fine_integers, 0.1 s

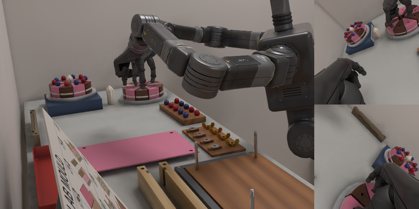R 587 -27 951, 1 0 -100, 70 72 1, 38, tips 15 11 125, 15 84 126, 6 44 74, -10 40 66, -22 39 60. L 515 258 1012, 0 0 -100, -87 49 0, 53, tips 15 -1 124, 15 -93 125, 6 -44 74, -10 -40 66, -21 -39 59. Base. Camera -24 1548 1337, 32 -90 -28, -95 -32 -7
58685,-2713,95095,11756,29039,90,3806,1537,1063,12455,1483,8382,12575,620,4357,7395,-982,3986,6595,-2170,3946,5952,51518,25771,101230,-15791,27154,-51,5251,1545,-65,12439,1492,-9275,12543,628,-4356,7420,-988,-4033,6591,-2148,-3880,5945,0,0,0

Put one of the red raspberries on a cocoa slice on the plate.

52227,-92,94984,9471,29965,73,2520,1437,2063,12455,1483,7282,12575,621,4361,7365,-984,3977,6591,-2135,3952,5892,51561,25789,101222,-15792,27154,-55,5280,1538,-10,12431,1495,-9294,12541,629,-4370,7375,-993,-4025,6539,-2123,-3883,5950,-8,-1,-3
